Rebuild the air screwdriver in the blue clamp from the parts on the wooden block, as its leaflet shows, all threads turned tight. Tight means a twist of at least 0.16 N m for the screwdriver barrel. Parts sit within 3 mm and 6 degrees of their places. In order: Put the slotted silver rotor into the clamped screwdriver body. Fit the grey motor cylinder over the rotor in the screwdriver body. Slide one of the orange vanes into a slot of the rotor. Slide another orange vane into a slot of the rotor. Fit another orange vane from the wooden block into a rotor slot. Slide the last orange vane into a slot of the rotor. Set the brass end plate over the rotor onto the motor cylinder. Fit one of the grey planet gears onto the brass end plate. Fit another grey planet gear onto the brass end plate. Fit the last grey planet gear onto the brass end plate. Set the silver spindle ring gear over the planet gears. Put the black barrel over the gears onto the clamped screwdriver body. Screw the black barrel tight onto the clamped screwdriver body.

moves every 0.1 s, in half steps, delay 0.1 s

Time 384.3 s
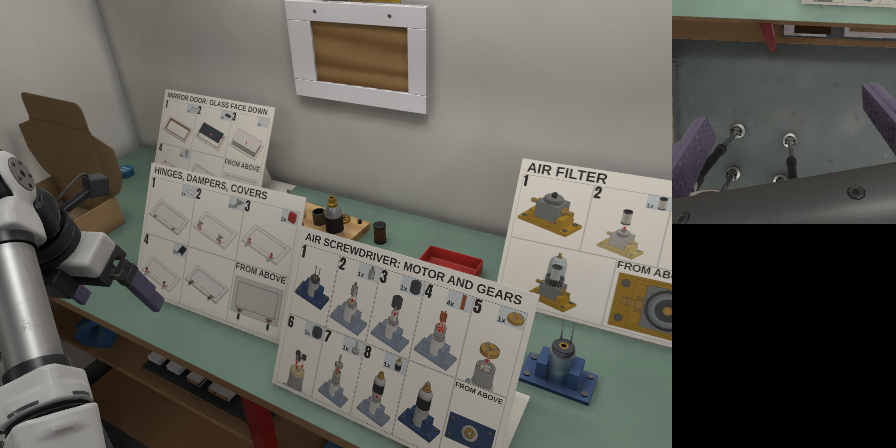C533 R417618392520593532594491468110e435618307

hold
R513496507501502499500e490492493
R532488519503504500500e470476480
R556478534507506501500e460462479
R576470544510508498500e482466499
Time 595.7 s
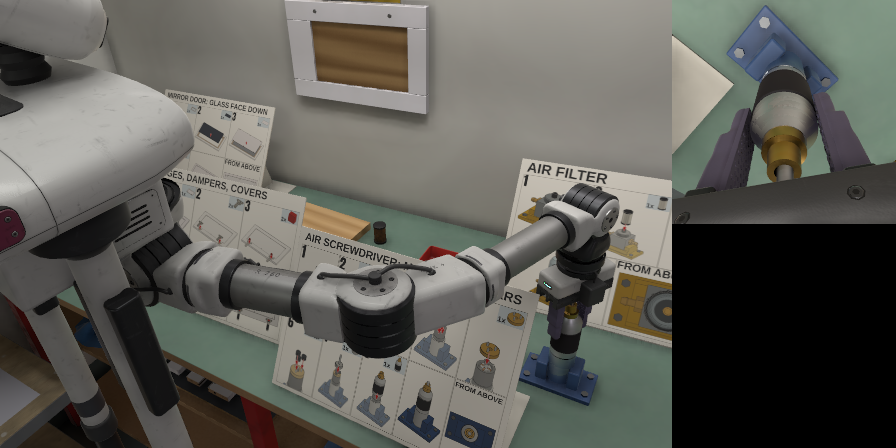C533 R580675422500600500595500530044e501618378

R499500501501608499500
R500500500500610500500
R500500500500610500500
R499500501500608500500
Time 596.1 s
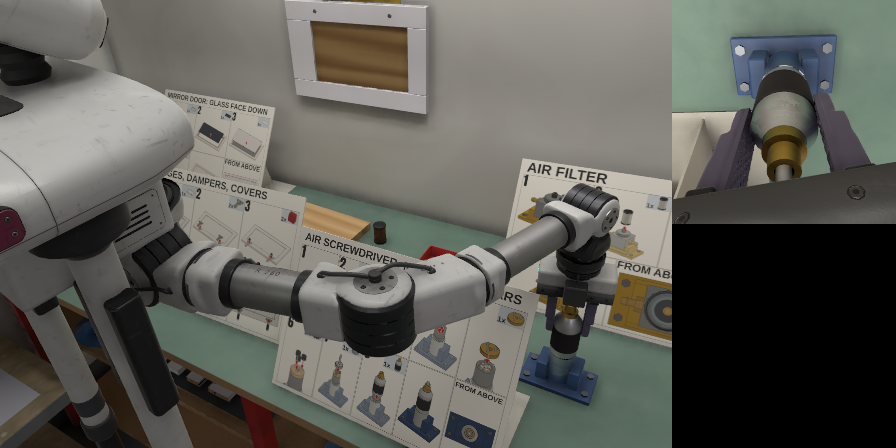C533 R580675422500600500589500454044e501617378

R499500501500608500500
R499500501500608500500
R499500501500608500500e499504499
R499500501500610500500
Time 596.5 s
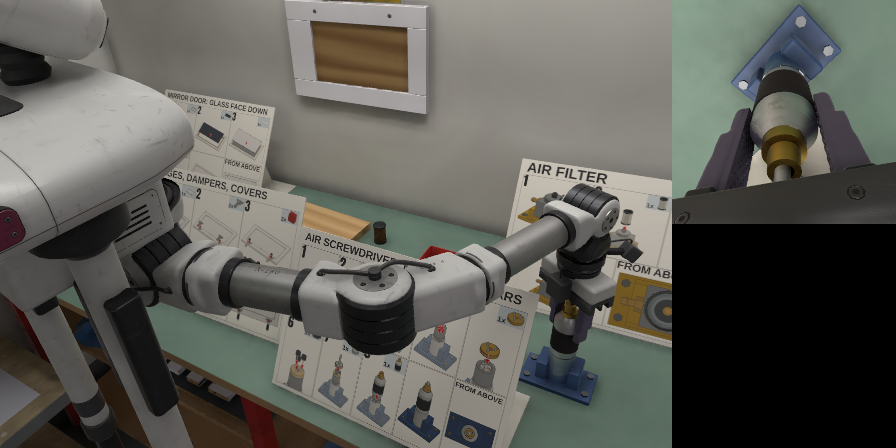C533 R581675422501600500530500405044e501617378

R499500501500610500500
R499500501500608500500
R499500501500608500500
R499500501500608500500
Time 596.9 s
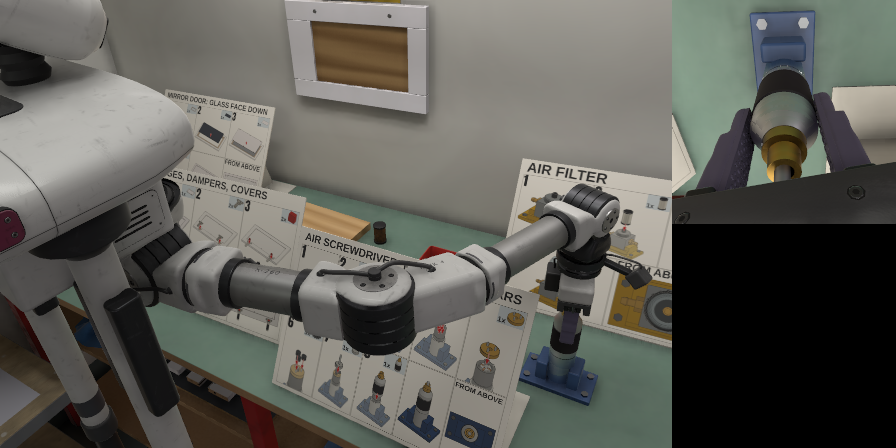C533 R581675421501600500454500411044e501617378

R499500501500608500500
R499500501500610500500
R499500501500610500500
R499500501500608500500
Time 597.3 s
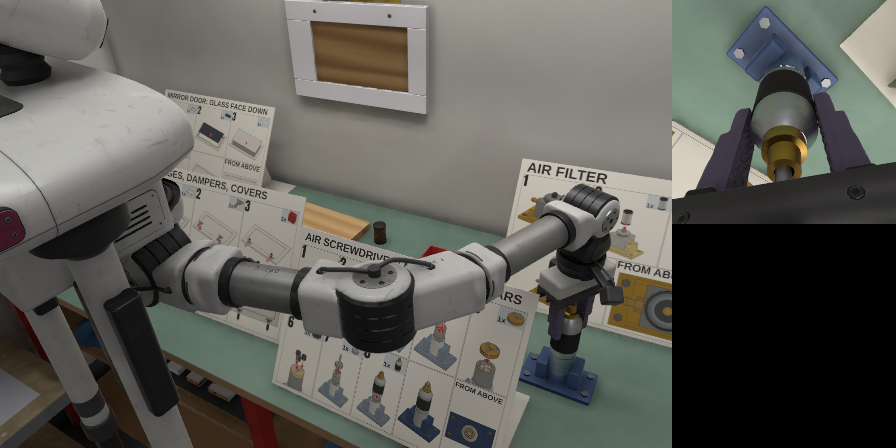C533 R580675421500600500405500470044e501616378

R499500501500580500500
R500500503500540500500
hold
hold
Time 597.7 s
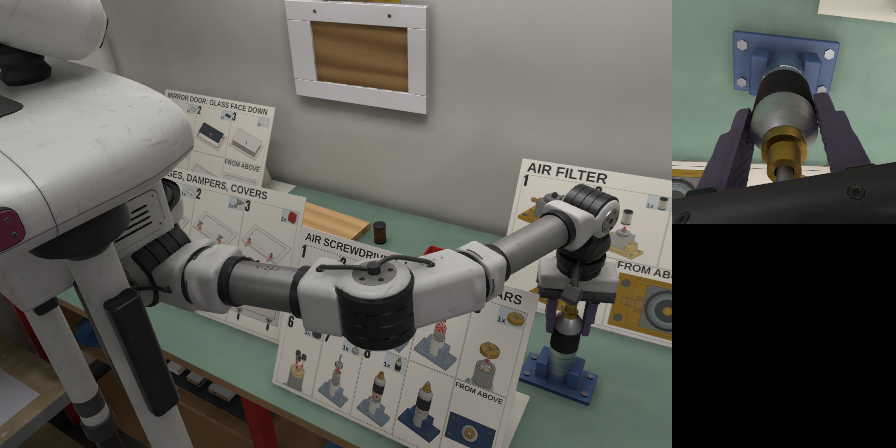C533 R580675421500600500403500526044e501615378

R500500503500498500510
R500500503500498500506
hold
hold
hold
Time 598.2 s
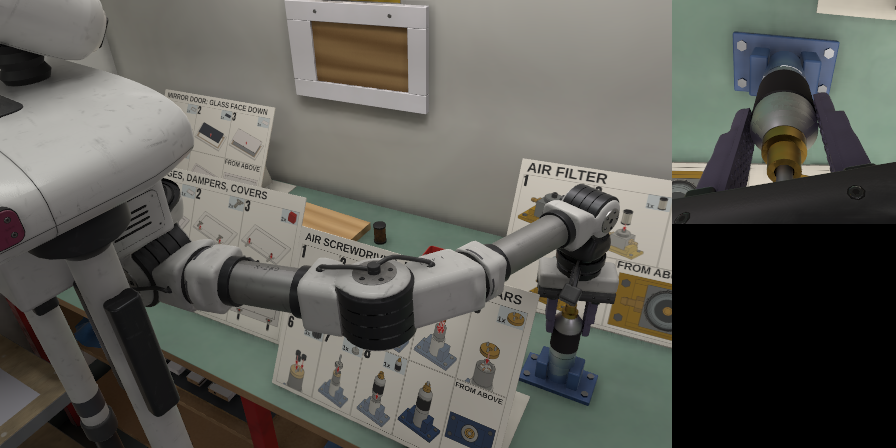C533 R580675422500600500403500526050e501615378

hold
hold
R499500499500472500500
R499500499500430500500
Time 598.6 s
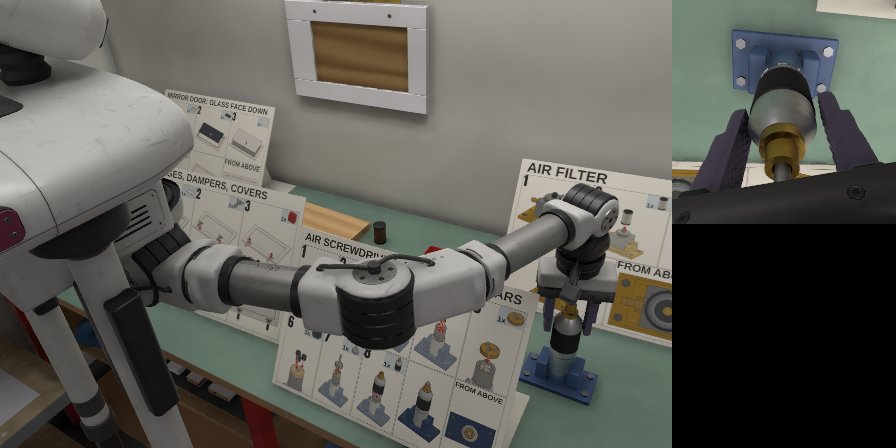C533 R580675422500600500403500524050e501615379

R500500500500400500500
R500500500500390500500
R500500500500388500500
R500500500499388499500e501512499
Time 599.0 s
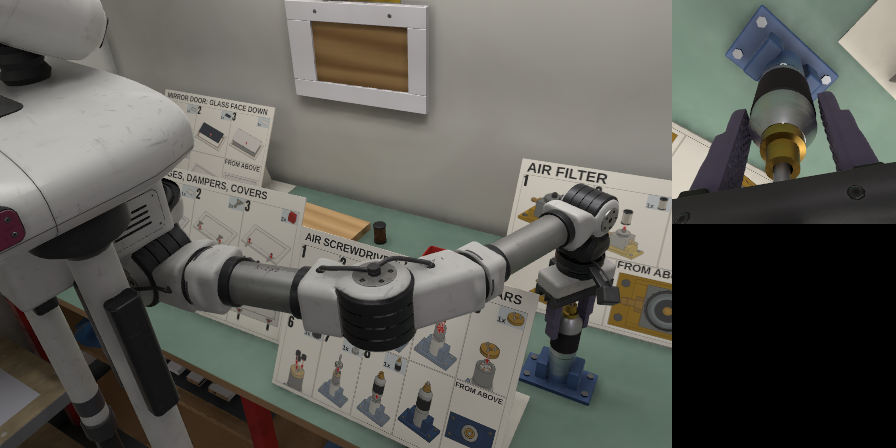C533 R580675422500600500411500455050e501616378

R500500500499390499500
R500500500500390500500
R500500500500390500500
R500500500500388500500
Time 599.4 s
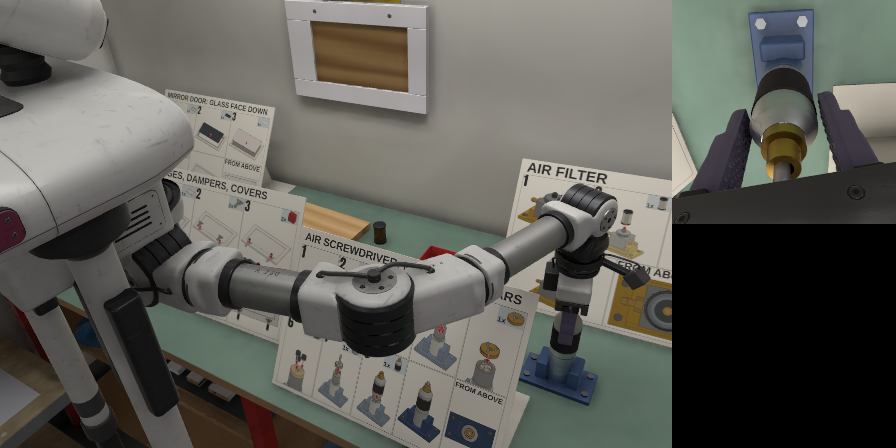C533 R580675422501600500470500405050e501617378

R500500500500388500500
R500498500500390500500
R501500501500390500500
R500500500500390500500
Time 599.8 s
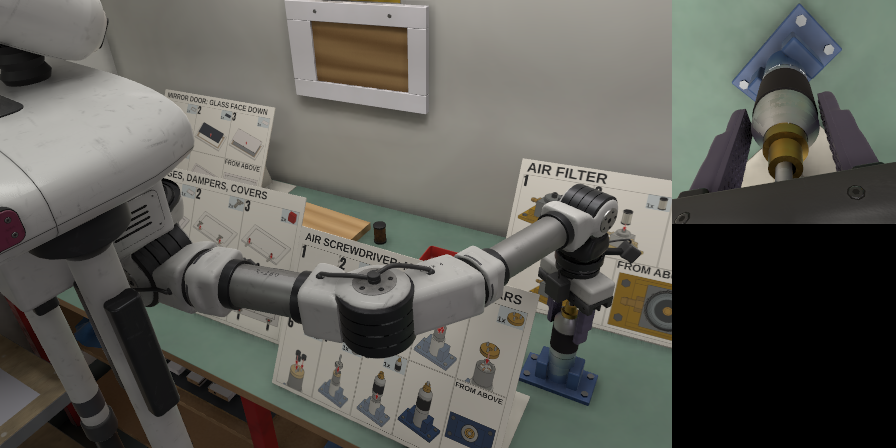C533 R580675422501600500547500412050e501618378

R500500500500390500500
R500500500500388500500
R500500500499388499500
R500500500499390499500
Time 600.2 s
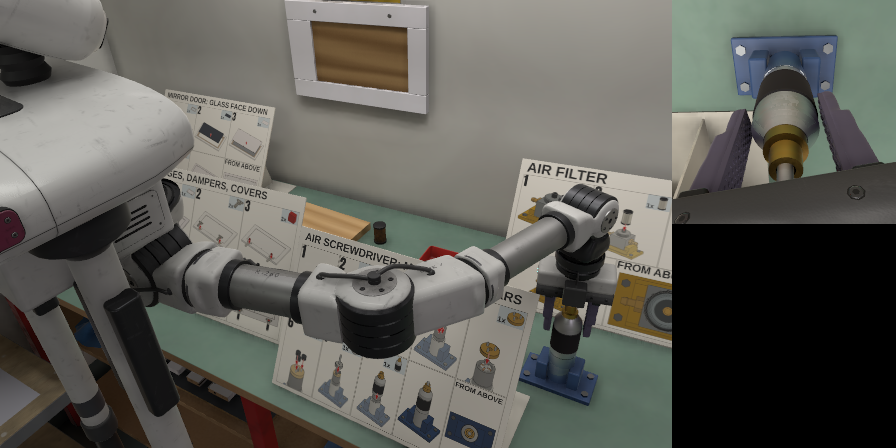C533 R580675422501600500596499473050e501618378

R500500500500390500500
R500500500499390501500
R500500500499388501500
R500500500500388500500
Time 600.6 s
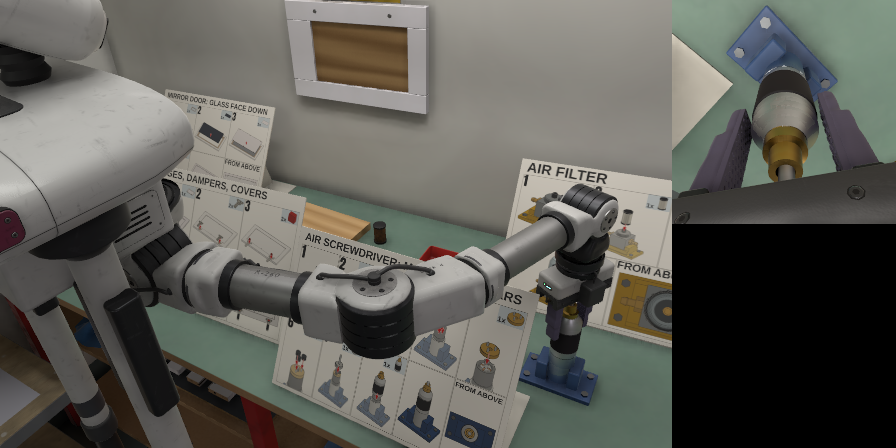C533 R580675422501600500587499550050e501618378

R500500500500390500500
R500500500500390500500
R500500500500390500500
R500500500500390500500
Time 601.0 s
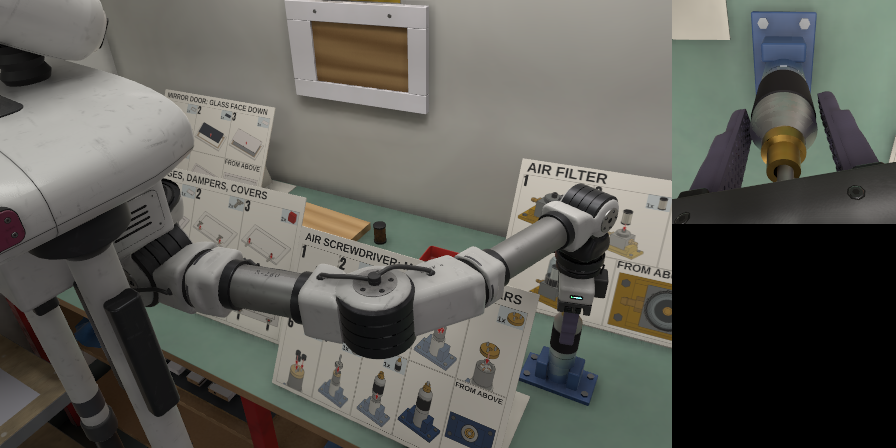C533 R580675422501600500524500597050e501618378

R500500500500416500500
R500500500499460501500
hold
R500500500500500500484
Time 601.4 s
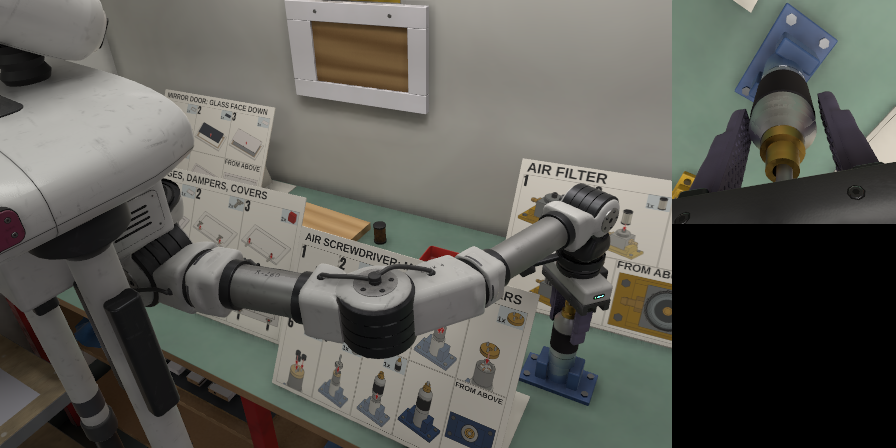C533 R580675422500600500477500597050e501618378

hold
hold
hold
hold
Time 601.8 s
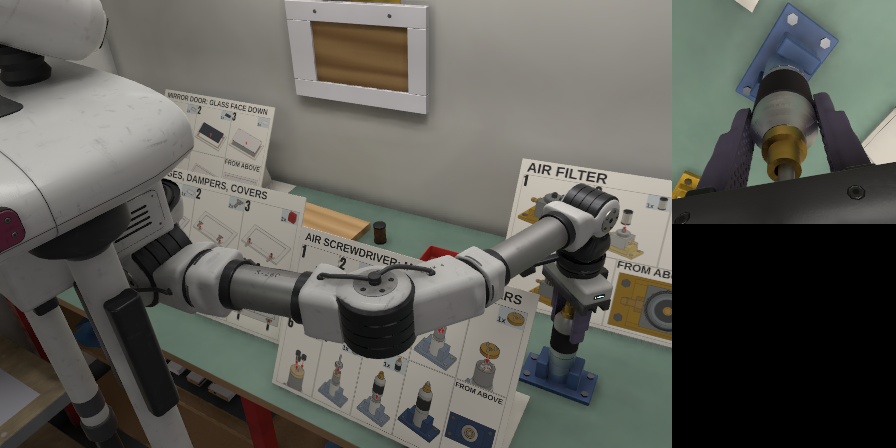C533 R580675421500600500477500597044e501618378

hold
hold
R500500503500526500500
R500500503500568500500
R500500503500598500500
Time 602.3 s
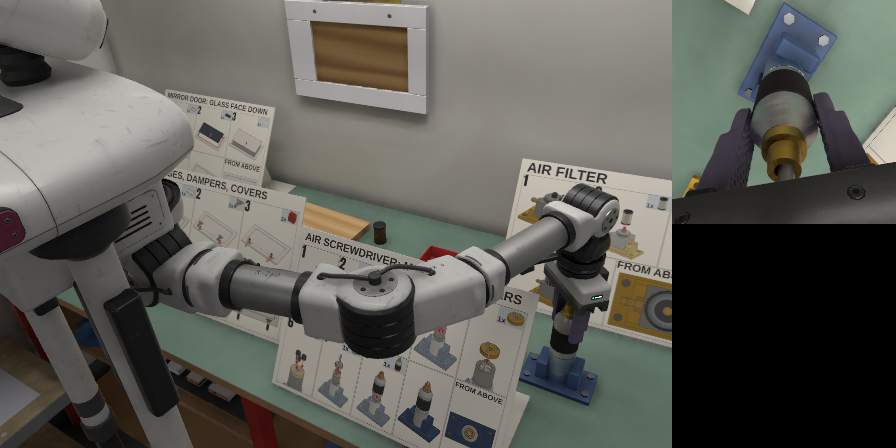C533 R580675421500600500490500599044e501618378

R501500501500608500500
R501500501500610500500
R501500501500610500500e500508500
R500502500500608500500
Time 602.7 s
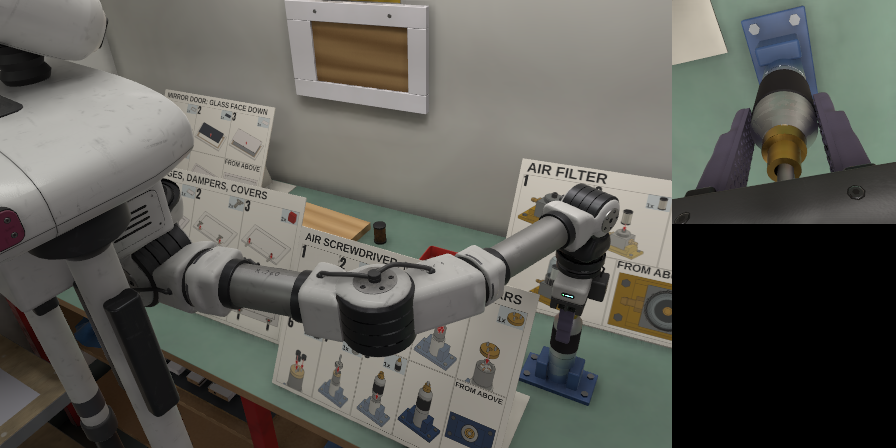C533 R580675422500600500562500579044e501618378

R500502500500608500500
R500502500500608500500
R499502501500608500500
R499502501500608500500
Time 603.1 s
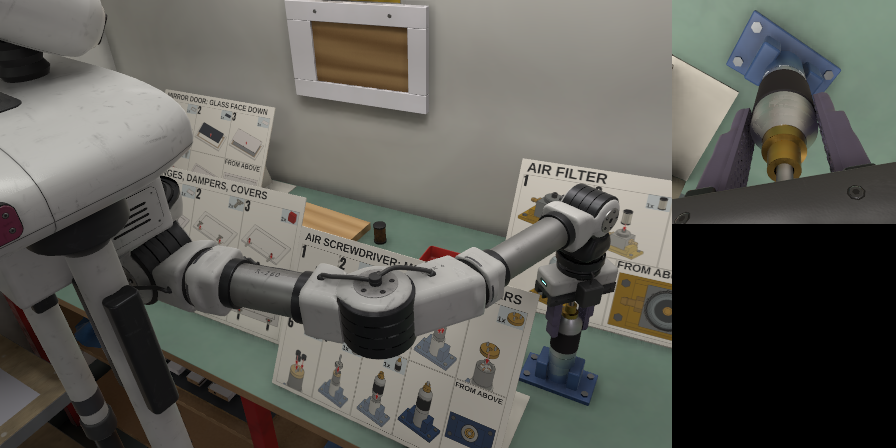C533 R580675422500600500599500513044e501618378

R500502500500608500500
R500502500500608500500
R499502501500608500500
R499502501500608500500
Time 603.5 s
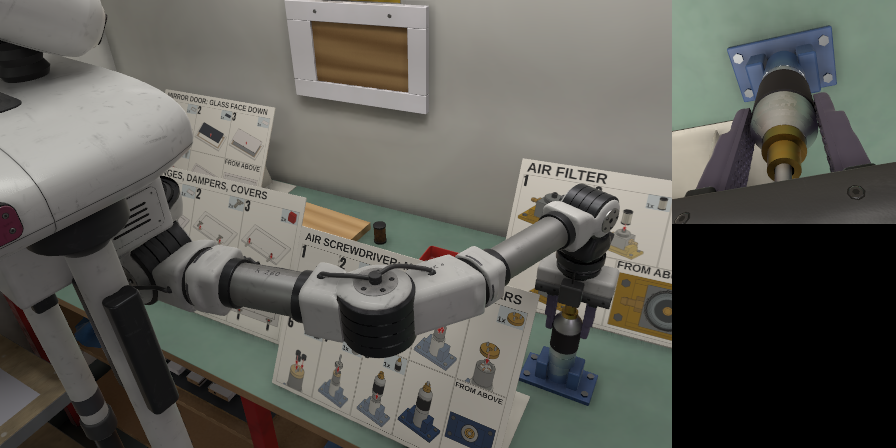C533 R581675422500600500579500439044e501618378

R499500501500608500500
R499500501500610500500
R499500501500608500500
R499500501500608500500
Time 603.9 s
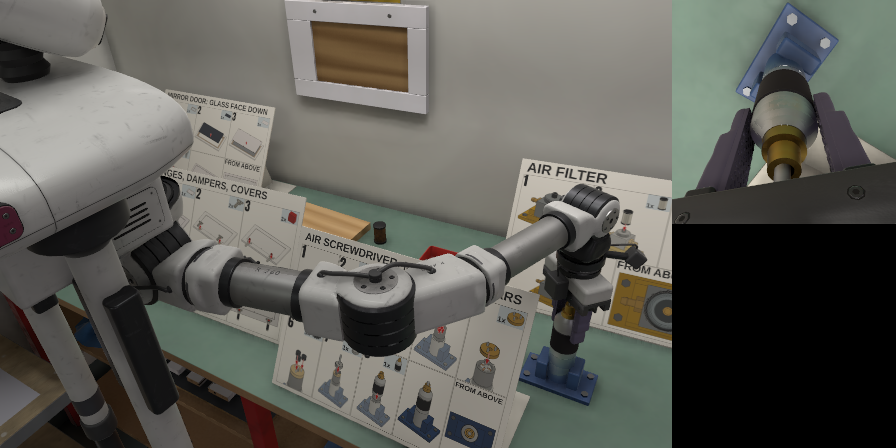C533 R581675421501600500513500401044e501617378

R499500501499608499500
R499502501499608499500
R499502501500608500500
R499502501500608500500
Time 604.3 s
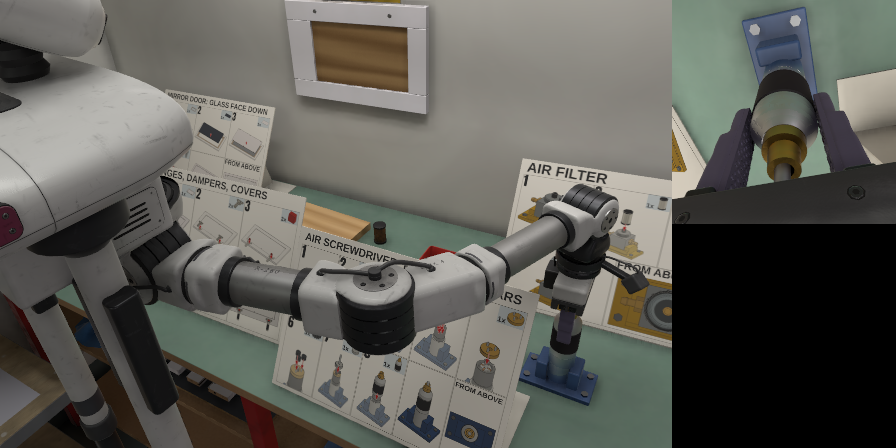C533 R581675421501600499439500420044e501617378

R497502503500608500500
R497502503500600500500
R497502503500586500500
R499502501500568500500
